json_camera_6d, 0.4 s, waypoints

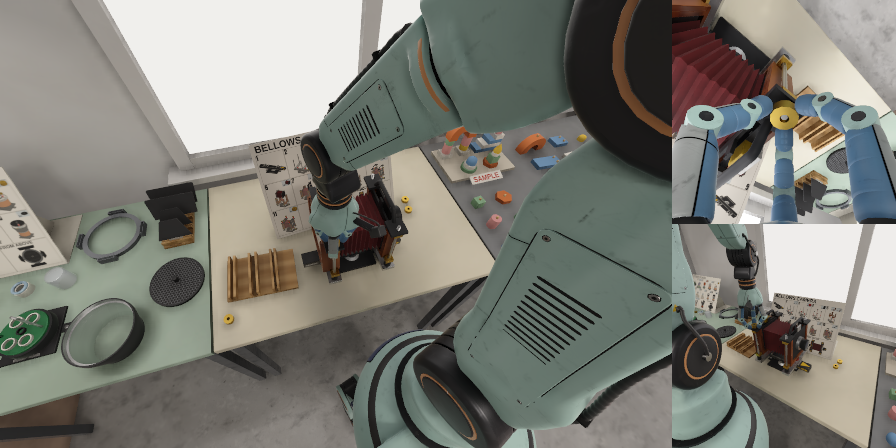R -4 37 598, -1 56 83, -89 38 -26, 25, tips 0 -20 147, 18 9 146, -17 10 147. Base. Camera 771, 0 -56 -83
{"arm": {"position": [-0.004, 0.037, 0.598], "rotation": [0.458, 0.740, -0.492, -0.889, 0.377, -0.261], "gripper": 0.025, "thumb": [0.000, -0.020, 0.147], "index": [0.018, 0.009, 0.146], "middle": [-0.017, 0.010, 0.147]}, "base": [0.000, 0.000, 0.000]}

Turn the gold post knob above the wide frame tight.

{"arm": {"position": [-0.004, 0.037, 0.598], "rotation": [0.964, 0.222, -0.146, -0.266, 0.801, -0.536], "gripper": 0.029, "thumb": [0.000, -0.022, 0.146], "index": [0.020, 0.011, 0.147], "middle": [-0.019, 0.012, 0.147]}, "base": [0.000, 0.000, 0.000]}
